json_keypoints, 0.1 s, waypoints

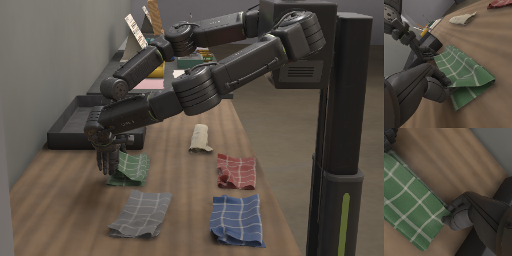R 553 -101 25, -58 0 -81, 81 10 -58, 0, tips 14 36 103, 18 47 105, 5 39 105, -10 38 102, -23 40 92. L 559 105 30, -1 -4 -100, 4 100 -4, 0, tips 13 -39 101, 18 -47 105, 3 -47 104, -11 -43 102, -24 -45 92. Base. Camera 380 1544 570, -3 -96 -27, -100 3 1
{"right": {"points": [622.6, -101.3, 122.4, 544.7, -102.0, 30.6, 560.9, -100.0, 19.0], "thumb": [14.5, 36.3, 102.7], "index": [18.3, 47.0, 105.2], "middle": [4.5, 39.2, 105.0], "ring": [-10.2, 37.9, 101.6], "little": [-22.6, 40.0, 91.8]}, "left": {"points": [560.4, 109.8, 149.6, 559.5, 115.1, 29.3, 558.7, 95.1, 30.1], "thumb": [13.1, -39.4, 101.0], "index": [17.5, -47.2, 104.7], "middle": [3.4, -46.7, 104.2], "ring": [-10.7, -42.7, 102.3], "little": [-23.6, -45.2, 91.6]}, "base": [0.0, 0.0, 0.000]}

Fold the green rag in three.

{"right": {"points": [624.8, -101.3, 120.5, 546.4, -102.1, 29.1, 562.5, -100.0, 17.5], "thumb": [14.9, 51.3, 95.7], "index": [17.0, 36.2, 100.9], "middle": [3.9, 34.7, 101.8], "ring": [-10.2, 38.9, 102.6], "little": [-22.7, 40.0, 91.8]}, "left": {"points": [561.6, 109.1, 149.2, 561.6, 115.9, 28.9, 560.7, 95.0, 29.5], "thumb": [15.0, -49.2, 96.4], "index": [17.2, -37.8, 100.8], "middle": [3.6, -43.3, 102.6], "ring": [-10.7, -43.6, 102.3], "little": [-23.5, -45.6, 91.6]}, "base": [-0.3, 0.5, 0.000]}
